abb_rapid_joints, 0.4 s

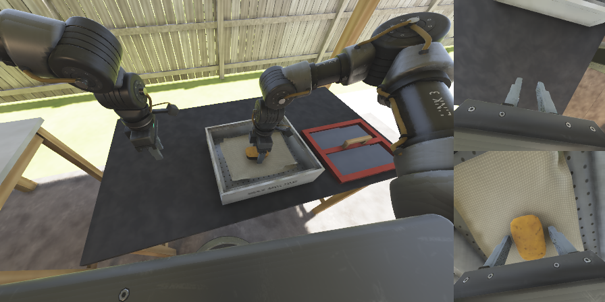R joints 105 25 -116 115 -67 4 91, 470 -186 55, 0 0 -100, -100 7 0, 76. L joints 121 24 -113 123 -67 19 -77, 440 165 167, 0 0 -100, -99 -10 0, 30. Torso joints 686. Base. Head -8 53. Camera 123 -10 553, 59 -8 -80, -14 -99 0
T_ROB_R: MoveAbsJ [104.7,25.4,-115.6,114.6,-67.2,4.4,91.1], vmax, fine, tool0;
T_ROB_R: g_MoveTo 76.2;
T_ROB_L: MoveAbsJ [121.0,24.0,-112.6,122.7,-66.9,18.9,-77.2], vmax, fine, tool0;
T_ROB_L: g_MoveTo 30.2;
Set_torso [685.7];
Set_base [0.0,0.0,0.0];
Set_head [-8.0,53.1];

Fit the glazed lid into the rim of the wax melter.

T_ROB_R: MoveAbsJ [109.9,26.1,-114.7,116.3,-68.2,9.2,92.1], vmax, fine, tool0;
T_ROB_L: MoveAbsJ [121.0,24.0,-112.6,122.8,-66.9,18.8,-77.1], vmax, fine, tool0;
Set_base [-0.1,0.0,0.0];
